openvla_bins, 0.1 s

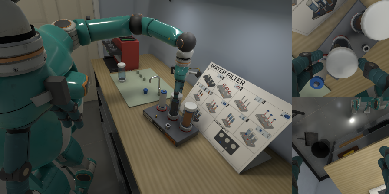R -142 87 255, -5 83 56, 4 -56 83, 126, tips 0 -75 146, 12 74 147, -12 74 147. L 140 -10 750, -5 83 56, -30 52 -80, 57, tips 0 38 145, 12 -37 147, -12 -37 147. Base. Camera 571, 5 -83 -56

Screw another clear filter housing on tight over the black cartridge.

128 128 128 128 128 128 255 128 128 128 128 128 128 128 128 128 128 128 128 130 93 105 117 128 128 128 128 128 128 128 128 128 128 128 128
